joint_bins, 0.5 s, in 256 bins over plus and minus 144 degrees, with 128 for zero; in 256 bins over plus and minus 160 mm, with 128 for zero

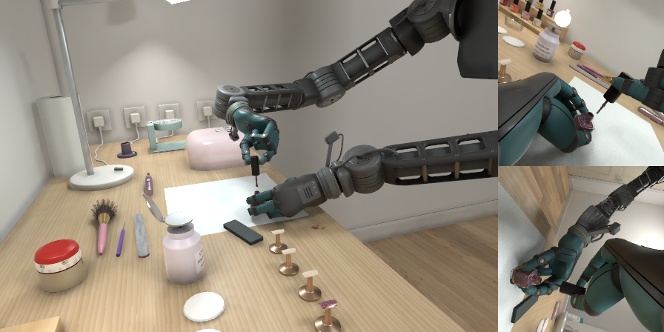R joints 34 47 -26 72 122 -76 -154, 614 -295 853, 71 55 -44, -60 80 5, 4, tips 15 33 124, 16 61 125, 7 43 68, -10 41 60. L joints 49 -12 -75 46 -15 -21 139, 618 -283 764, 18 -87 -45, -98 -20 0, 21, tips 14 -30 123, 24 -66 125, 5 -67 125, -10 -43 55. Torso joints 334. Base. Camera 1034 249 1067, -56 -76 -31, -79 61 -5

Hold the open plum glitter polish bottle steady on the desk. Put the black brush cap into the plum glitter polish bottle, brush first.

129 127 128 127 128 127 126 0 128 128 128 128 128 128 128 128 128 128 128 128 128 128 128 128 128 128 128 18 128 130 129 128 128 128 128 127 129 128 128 128 128 128 128 128
